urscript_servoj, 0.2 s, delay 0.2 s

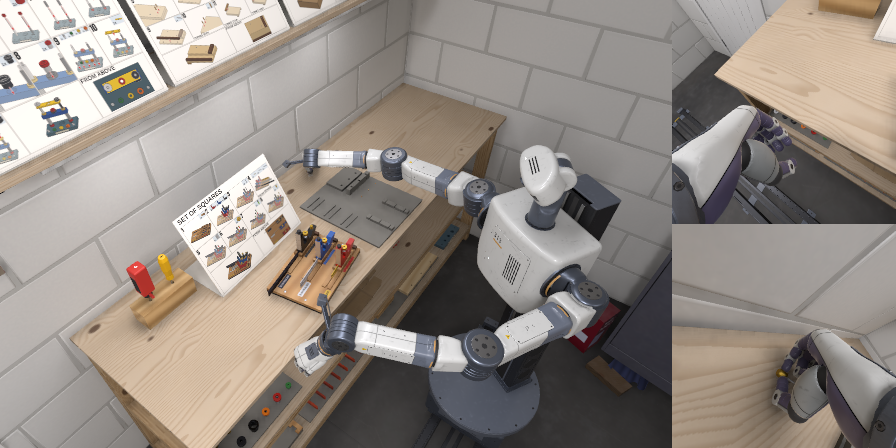R joints 75 68 -82 32 43 -70 77, 417 -879 -1, -13 -18 -97, -22 -95 21, 1, tips 18 34 106, 19 56 108, 6 43 73, -10 40 65, -22 39 59. L joints 91 7 -83 42 89 -66 38, 735 -4 89, -26 -33 -91, -97 9 24, 18, tips 15 -31 124, 21 -64 125, 4 -63 125, -12 -64 122, -27 -66 110. Torso joints 608. Base. Camera 939 652 1253, -28 -66 -70, -92 39 -1
servoj([1.3010, 1.1903, -1.4286, 0.5499, 0.7508, -1.2264, 1.3445]) # right
rq_move(253) # right
set_thumb([0.018, 0.034, 0.106]) # right
set_index([0.019, 0.056, 0.108]) # right
set_middle([0.006, 0.043, 0.073]) # right
set_ring([-0.010, 0.040, 0.065]) # right
set_little([-0.022, 0.039, 0.059]) # right
servoj([1.5903, 0.1227, -1.4533, 0.7252, 1.5468, -1.1556, 0.6623]) # left
rq_move(207) # left
set_thumb([0.015, -0.031, 0.124]) # left
set_index([0.021, -0.064, 0.125]) # left
set_middle([0.004, -0.063, 0.125]) # left
set_ring([-0.012, -0.064, 0.122]) # left
set_little([-0.027, -0.066, 0.110]) # left
set_torso([0.608])
set_base([0.000, 0.000, 0.0000])

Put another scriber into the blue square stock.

servoj([1.3158, 1.1994, -1.4260, 0.5655, 0.7419, -1.2410, 1.3390]) # right
rq_move(255) # right
set_thumb([0.018, 0.036, 0.105]) # right
set_index([0.019, 0.052, 0.106]) # right
set_middle([0.006, 0.043, 0.069]) # right
set_ring([-0.010, 0.040, 0.061]) # right
set_little([-0.021, 0.039, 0.055]) # right
servoj([1.5904, 0.1238, -1.4534, 0.7273, 1.5466, -1.1555, 0.6633]) # left
rq_move(206) # left
